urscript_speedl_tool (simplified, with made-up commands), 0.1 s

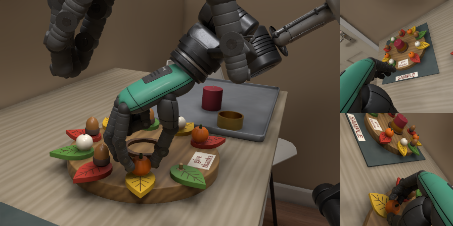R -27 228 459, -4 100 -2, -98 -4 -21, 20, tips 14 29 124, 25 63 125, 6 64 125, -10 43 56, -22 42 51. L -7 51 261, 0 100 0, 100 0 -7, 96, tips 15 12 123, 21 -106 124, 4 -106 125, -13 -107 122, -28 -104 102. Base. Camera 282, 2 32 95, 100 -6 0

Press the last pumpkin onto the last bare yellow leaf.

right: speedl(in_tool([0.000, 0.000, 0.000, 0.00, 0.00, 0.00]), a=5)
right: rq_move(241)
right: set_thumb([0.000, 0.000, 0.000])
right: set_index([0.000, 0.000, 0.000])
right: set_middle([0.000, 0.000, 0.000])
right: set_ring([0.000, 0.000, 0.000])
right: set_little([0.000, 0.000, 0.000])
left: speedl(in_tool([0.000, 0.000, 0.000, 0.00, 0.00, 0.00]), a=5)
left: rq_move(0)
left: set_thumb([0.000, 0.000, 0.000])
left: set_index([0.000, 0.000, 0.000])
left: set_middle([0.000, 0.000, 0.000])
left: set_ring([0.000, 0.000, 0.000])
left: set_little([0.000, 0.000, 0.000])
set_base([0.000, 0.000, 0.00])
